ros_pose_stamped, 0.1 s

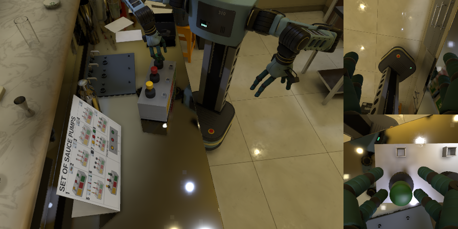R 348 -177 214, -12 29 -95, 93 37 0, 46, tips 18 -31 131, 19 31 131, -19 27 131, -19 -28 131. L 422 380 337, 0 0 -100, 73 -69 0, 112, tips 19 66 131, 19 -66 131, -19 -66 131, -19 66 131. Base. Camera 1162 379 1000, -52 -31 -80, -51 86 0
right_pose: {position: {x: 0.3476, y: -0.1770, z: 0.2136}, orientation: {x: -0.555, y: -0.816, z: -0.089, w: 0.132}}
right_gripper: {position: 0.0461}
right_thumb: {thumb_x: 0.0181, thumb_y: -0.0312, thumb_z: 0.1314}
right_index: {index_x: 0.0186, index_y: 0.0311, index_z: 0.1311}
right_middle: {middle_x: -0.0186, middle_y: 0.0274, middle_z: 0.1310}
right_ring: {ring_x: -0.0186, ring_y: -0.0275, ring_z: 0.1310}
left_pose: {position: {x: 0.4223, y: 0.3795, z: 0.3374}, orientation: {x: -0.919, y: -0.395, z: 0.003, w: 0.000}}
left_gripper: {position: 0.1117}
left_thumb: {thumb_x: 0.0186, thumb_y: 0.0661, thumb_z: 0.1310}
left_index: {index_x: 0.0186, index_y: -0.0661, index_z: 0.1311}
left_middle: {middle_x: -0.0186, middle_y: -0.0661, middle_z: 0.1311}
left_ring: {ring_x: -0.0186, ring_y: 0.0661, ring_z: 0.1310}
base: {forward: 0.0000, left: 0.0000, turn_left: 0.000}

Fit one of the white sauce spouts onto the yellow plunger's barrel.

right_pose: {position: {x: 0.3477, y: -0.1770, z: 0.2135}, orientation: {x: -0.555, y: -0.816, z: -0.089, w: 0.131}}
right_gripper: {position: 0.0465}
right_thumb: {thumb_x: 0.0181, thumb_y: -0.0315, thumb_z: 0.1314}
right_index: {index_x: 0.0186, index_y: 0.0314, index_z: 0.1310}
right_middle: {middle_x: -0.0186, middle_y: 0.0310, middle_z: 0.1307}
right_ring: {ring_x: -0.0186, ring_y: -0.0303, ring_z: 0.1315}
left_pose: {position: {x: 0.4222, y: 0.3794, z: 0.3374}, orientation: {x: -0.919, y: -0.395, z: 0.003, w: 0.000}}
base: {forward: 0.0000, left: -0.0002, turn_left: 0.000}
